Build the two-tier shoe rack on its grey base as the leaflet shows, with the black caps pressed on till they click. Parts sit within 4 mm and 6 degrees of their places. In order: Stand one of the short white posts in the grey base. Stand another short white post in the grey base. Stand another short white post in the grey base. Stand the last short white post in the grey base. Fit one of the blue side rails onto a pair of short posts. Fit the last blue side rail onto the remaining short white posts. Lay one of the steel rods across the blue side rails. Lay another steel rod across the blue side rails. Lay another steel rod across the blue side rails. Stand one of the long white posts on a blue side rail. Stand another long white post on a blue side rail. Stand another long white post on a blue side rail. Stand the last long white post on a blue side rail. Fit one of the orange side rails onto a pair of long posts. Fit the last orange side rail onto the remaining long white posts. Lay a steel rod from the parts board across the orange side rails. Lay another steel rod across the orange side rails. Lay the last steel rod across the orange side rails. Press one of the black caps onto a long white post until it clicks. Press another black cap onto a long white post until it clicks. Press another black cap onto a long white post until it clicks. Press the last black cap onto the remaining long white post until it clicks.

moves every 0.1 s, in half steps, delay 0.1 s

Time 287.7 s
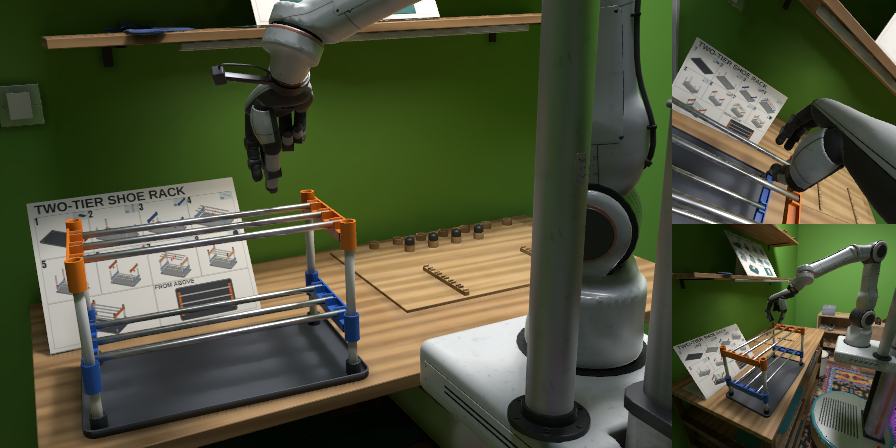C517 R467565547496599512469487594037t521537676i534595678m509596678r486558594l469556584e576477467

R560510598499504498500
R560514598499504498500
R558518597500504500500
R558518597500504500500
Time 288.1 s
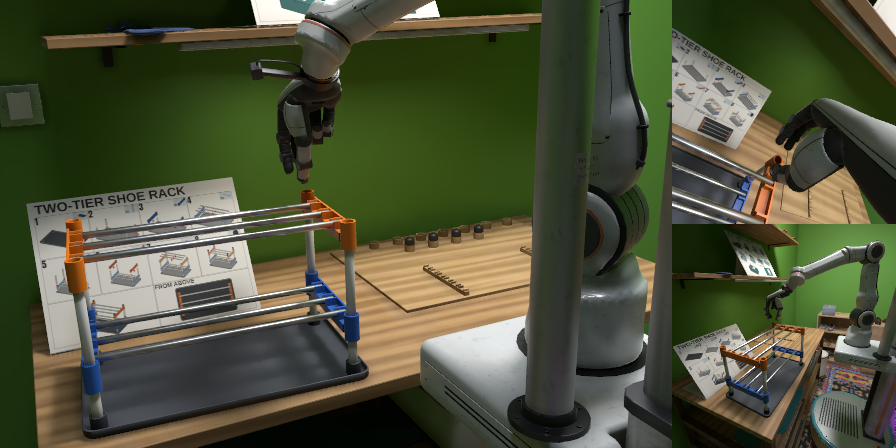C517 R481567570497600509472490595037t521537676i534595678m509596678r486558594l469556584e573477470

R558520597501506498500
R558524597
R557528595500504500500
R557530593500504500500
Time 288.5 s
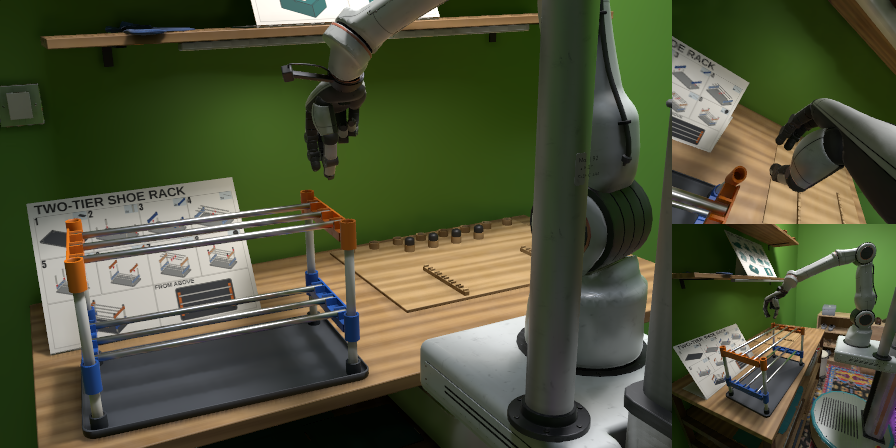C517 R493571592498600508474492596037t521537676i534595678m509596678r486558594l469556584e569478479

R557534593500504500500
R555536592500504500500
R553540592501504498500
R554544590501504498500
